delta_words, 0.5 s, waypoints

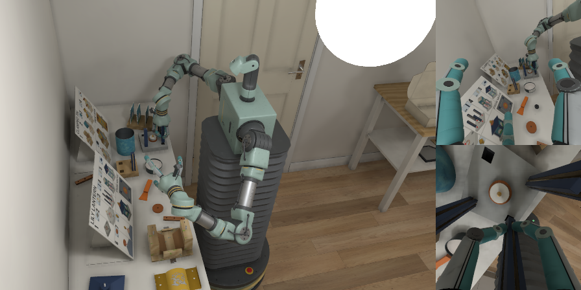R -186 1402 1692, 0 100 0, 96 0 27, 12, tips 0 -10 146, 14 8 146, -14 8 147. L -130 1123 1152, -42 7 90, 88 -22 43, 142, tips 0 82 147, 71 -41 147, -71 -41 147. Base. Camera 1491, 6 65 76, 100 -9 0

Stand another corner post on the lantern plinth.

R left 1 down 5 near 2 tipaway 0 close 12t500503498i484497492m516496492 L right 0 B500500500
